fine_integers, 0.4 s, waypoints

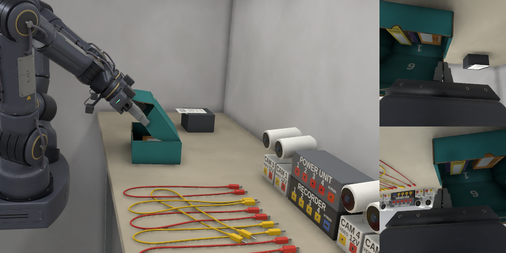R 403 -95 134, 75 -6 -66, 9 100 1, 2. L 419 111 135, 75 -5 -66, 5 100 -1, 2. Base. Camera 234 -1405 466, 22 94 -25, 97 -21 7
40260,-9483,13367,1064,22904,-322,171,41907,11114,13517,543,22872,-445,171,0,0,0

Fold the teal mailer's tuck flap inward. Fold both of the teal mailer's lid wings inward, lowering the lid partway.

40306,-9424,13380,1100,22897,-339,1571,42023,11028,13542,560,22901,-414,0,-4,8,0
